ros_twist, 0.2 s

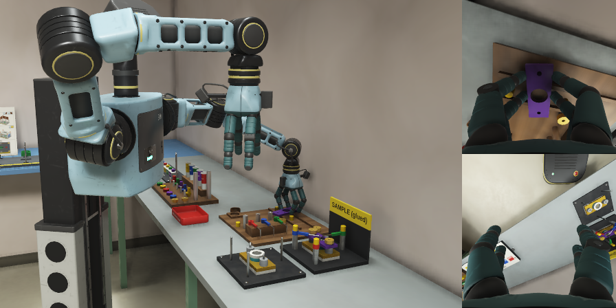R 389 -270 381, 0 0 -100, 0 100 0, 112, tips 19 -66 131, 19 66 131, -19 66 131, -19 -66 131. L 457 507 30, 0 0 -100, 73 -68 0, 35, tips 19 26 130, 19 -25 131, -19 -25 131, -19 26 131. Base. Camera 509 -1156 566, -16 97 -20, 99 16 1

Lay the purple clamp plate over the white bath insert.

right_twist: {linear: {x: 0.000, y: 0.000, z: 0.000}, angular: {x: 0.00, y: 0.00, z: 0.00}}
right_gripper: {position: 0.112}
right_thumb: {thumb_x: 0.000, thumb_y: 0.000, thumb_z: 0.000}
right_index: {index_x: 0.000, index_y: 0.000, index_z: 0.000}
right_middle: {middle_x: 0.000, middle_y: 0.000, middle_z: 0.000}
right_ring: {ring_x: 0.000, ring_y: 0.000, ring_z: 0.000}
left_twist: {linear: {x: 0.002, y: -0.006, z: 0.071}, angular: {x: 0.00, y: 0.01, z: 0.04}}
left_gripper: {position: 0.020}
left_thumb: {thumb_x: 0.000, thumb_y: 0.000, thumb_z: 0.000}
left_index: {index_x: 0.000, index_y: 0.000, index_z: 0.000}
left_middle: {middle_x: 0.000, middle_y: 0.000, middle_z: 0.000}
left_ring: {ring_x: 0.000, ring_y: 0.000, ring_z: 0.000}
cmd_vel: {linear: {x: 0.000, y: 0.000}, angular: {z: 0.00}}
